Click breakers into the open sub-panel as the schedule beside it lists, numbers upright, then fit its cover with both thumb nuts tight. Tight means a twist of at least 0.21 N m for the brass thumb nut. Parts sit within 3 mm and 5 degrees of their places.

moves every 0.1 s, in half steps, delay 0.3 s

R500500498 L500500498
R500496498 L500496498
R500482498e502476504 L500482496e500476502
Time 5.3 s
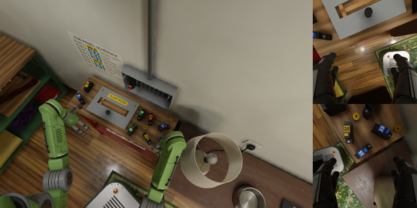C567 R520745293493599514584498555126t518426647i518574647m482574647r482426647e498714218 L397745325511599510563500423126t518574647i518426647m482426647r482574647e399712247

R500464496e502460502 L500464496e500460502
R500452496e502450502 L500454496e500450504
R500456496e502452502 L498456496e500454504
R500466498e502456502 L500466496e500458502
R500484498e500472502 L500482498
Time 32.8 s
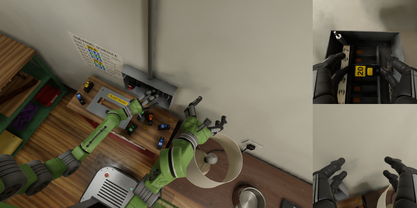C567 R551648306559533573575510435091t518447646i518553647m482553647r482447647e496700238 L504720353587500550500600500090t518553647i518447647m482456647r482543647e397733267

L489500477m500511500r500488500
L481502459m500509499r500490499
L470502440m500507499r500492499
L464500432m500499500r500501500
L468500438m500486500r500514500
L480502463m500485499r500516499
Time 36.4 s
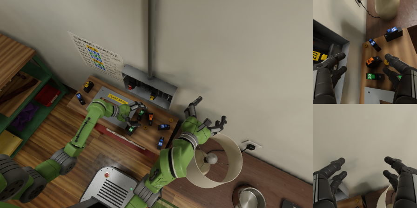C567 R551648306559533573575510435091t518447646i518553647m482553647r482447647e496700238 L485737332578562506462555426090t518553647i518447647m482447647r482553646e394727269

L499536512470496526500
L503538514472496526500
L505544520476496525500
L505536518485496519500
L501518508493498510500
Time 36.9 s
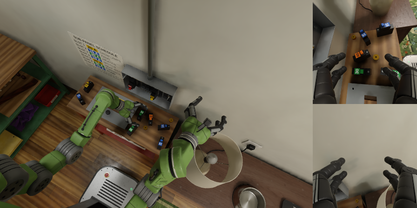C567 R551648306559533573575510435091t518447646i518553647m482553647r482447647e496700238 L483747335563577488456522413090t518553647i518447647m482447647r482553646e402720281

hold
L498500498
hold
hold
hold
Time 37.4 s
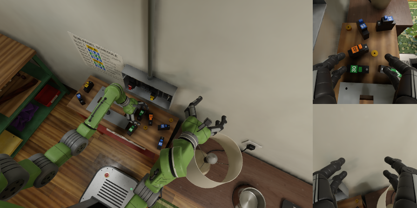C567 R551648306559533573575510435091t518447646i518553647m482553647r482447647e496700238 L484754338552583479456505410090t518553647i518447647m482447647r482553646e408715288

hold
L500504502
hold
hold
hold
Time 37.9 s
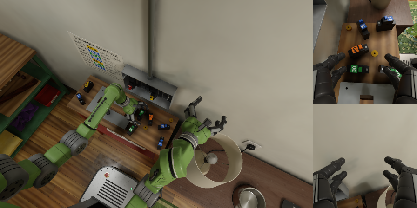C567 R551648306559533573575510435091t518447646i518553647m482553647r482447647e496700238 L484754338552583479456505410090t518553647i518447647m482447647r482553646e408715288

L503524508500500498500
L509548521498500498500
L510554525
L511546523
L507534512
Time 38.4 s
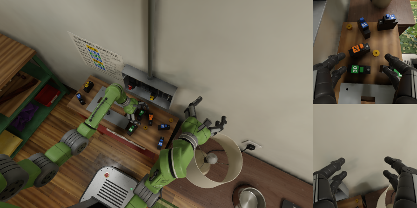C567 R551648305559533573575510435091t518447646i518553647m482553647r482447647e496700238 L485757340552582479456505410090t518553647i518447647m482447647r482553646e408715289

L502522504
hold
hold
hold
hold
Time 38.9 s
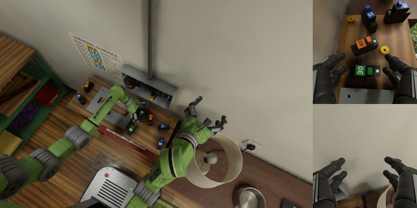C567 R551648306559533573575510435091t518447646i518553647m482553647r482447647e496700238 L487766344553582478456504410090t518553647i518447647m482447647r482553646e410714293

L500504500t500494500i500502500m500503500r500497500
Lt500489500i500508500m500508500r500491500
Lt500487500i500512500m500512500r500488500
Lt500492500i500512500m500512500r500488500
Lt500496500i500511500m500511500r500489500
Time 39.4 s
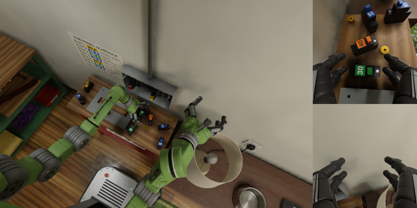C567 R551648306559533573575510435091t518447646i518553647m482553647r482447647e496700238 L487767344553582478456505410086t518550647i518448647m482448647r482552646e410714293

Lt500498500i500505500m500499500r500501500
Lt500496500i500504500m500499500
Lt500498500i500504500m500505500r500495500
Lt500488498i500519496m500522497r500478497
Lt500477494i500535489m500539491r500461491
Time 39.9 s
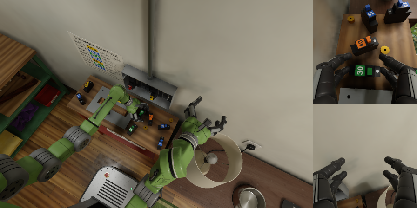C567 R551648306559533573575510435091t518447646i518553647m482553647r482447647e496700238 L487767344553582478456505410061t518539647i518462647m482455647r482545647e410714293

Lt500472491i500539484m500547485r500453485
Lt500509502i500484503m500508500r500492500
Lm500509500r500491500
L498500498i500469509m500511500r500489500
Lm500513499r500487499
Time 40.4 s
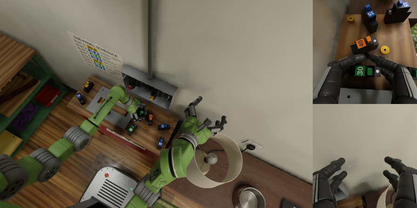C567 R551648306559533573575510435091t518447646i518553647m482553647r482447647e496700238 L487767344553582478456505410000t518513640i518498636m482457646r482543646e410714293

Lm500515499r500485499
Lm500516499r500483499
Lm500518498r500482499
L498494498m500519498r500481498
L498482498m500521498r500479498
L498462500m500522497r500478497
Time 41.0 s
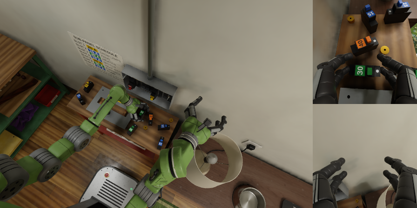C567 R551648306559533573575510435091t518447646i518553647m482553647r482447647e496700238 L487766344553582478456505410054t518535646i518465646m482456647r482543647e410714293

L498442500m500524497r500476497
L498430498m500525496r500475496
L498424498m500527496r500474496
L500438500m500528495r500472495
L500470498m500529495r500471495
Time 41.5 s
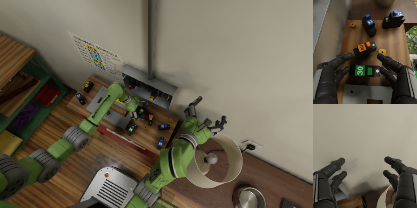C567 R551648306559533573575510435091t518447646i518553647m482553647r482447647e496700238 L487757344553582479456505410054t518535646i518465647m482457647r482543647e410713293

L498496498m500530494r500470494
Lm500532494r500468494
L498500500m500533493r500467493
Lm500534493r500466493
L498498498502500498500m500535492r500464492
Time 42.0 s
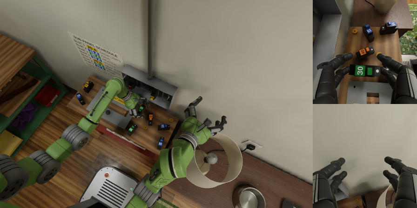C567 R551648306559533573575510435091t518447646i518553647m482553647r482447647e496700238 L487747344553582479456505410054t518535646i518465647m482457647r482543647e411709294

L496496496509502491500m500537491r500463491
L495490492519504479500m500538491r500462491
L491486489526506474500m500539490r500461490
L489482487526504474500m500540489r500460489
L489480487526504476500m500541489r500459489
L491480487528504476500m500542488r500457488
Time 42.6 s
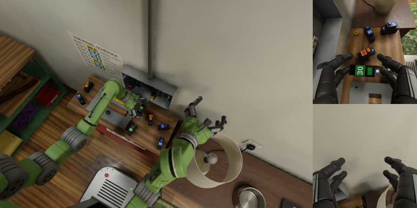C567 R551648306559533573575510435091t518447646i518553647m482553647r482447647e496700238 L487746343558580483455514412054t518535646i518465647m482457647r482543647e408712290

L491480487528504476500m500543487r500456487
L489478485528502476500m500544487r500455487
L489476485530500478500
Re502494502 L489476485530500478500e473530458
L489476485532500478500
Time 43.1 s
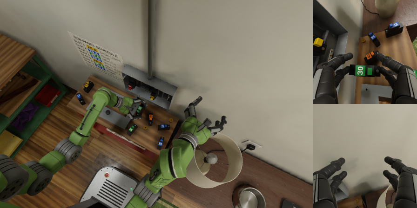C567 R551648306559533573575510435091t518447646i518553647m482553647r482447647e496700238 L485740341575567499459545421055t518535646i518465647m482458647r482543647e399722279

L489476487531500480500
L491474489531498482500
L493476489531496482500
L493478491531496482500
L493478491533496482500
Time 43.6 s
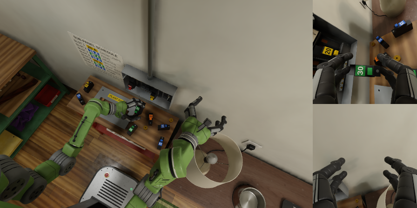C567 R551648306559533573575510435091t518447646i518553647m482553647r482447647e496700238 L483733338586549515470572437055t518535646i518465647m482458647r482543647e391729266

L494480494533494482500m500544487
L496480496533494482500
L496482500533492484500
L498486502533490486500
L500488504533490486500
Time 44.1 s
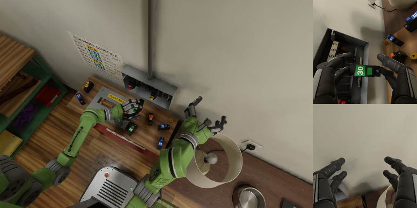C567 R551648306559533573575510435091t518447646i518553647m482553647r482447647e496700238 L481726337591529530484591461055t518535646i518465647m482458647r482543647e385733256

L502490506533490486500
L505490514531488486500
L511494521529488488500
L507498514518492493500
hold
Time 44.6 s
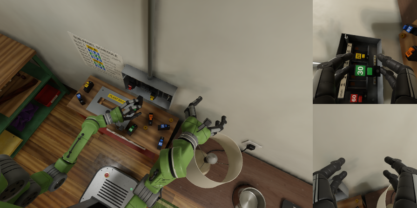C567 R551648306559533573575510435091t518447646i518553647m482553647r482447647e496700238 L481721338590506543499599489055t518535646i518465647m482458647r482543647e381736250

hold
L498502498
hold
hold
L501502508
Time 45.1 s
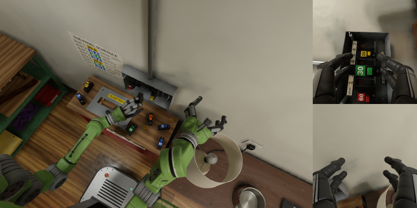C567 R551648306559533573575510435091t518447646i518553647m482553647r482447647e496700238 L483720341588495548504600502055t518535646i518465647m482458647r482543647e381737251

L507502518502502500500
L516502533
L523502546
L523502548
L519500541
